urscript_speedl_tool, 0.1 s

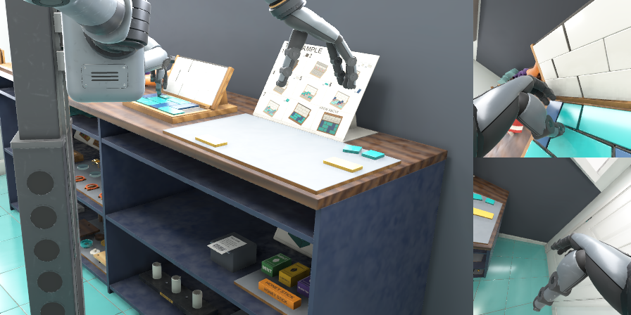R 146 195 1013, 0 100 -1, 99 0 17, 96, tips 17 -13 122, 29 106 123, 6 107 125, -18 107 121. L -284 464 2148, 2 99 16, -7 16 -98, 50, tips 17 -13 124, 27 -80 125, 6 -80 125, -13 -40 67. Base. Camera 528, 1 33 95, 100 -3 0

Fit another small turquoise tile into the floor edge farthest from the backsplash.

speedl(in_tool([0.000, 0.000, 0.000, 0.00, 0.00, 0.00]), a=5) # right
rq_move(0) # right
set_thumb([0.000, 0.000, 0.000]) # right
set_index([0.000, 0.000, 0.000]) # right
set_middle([0.000, 0.000, 0.000]) # right
set_ring([0.000, 0.000, 0.000]) # right
speedl(in_tool([-0.001, 0.005, 0.027, -0.04, -0.09, -0.08]), a=5) # left
rq_move(122) # left
set_thumb([0.000, 0.000, 0.000]) # left
set_index([0.000, 0.000, 0.000]) # left
set_middle([0.000, 0.000, 0.000]) # left
set_ring([0.000, 0.000, 0.000]) # left
set_base([0.000, 0.000, 0.00])
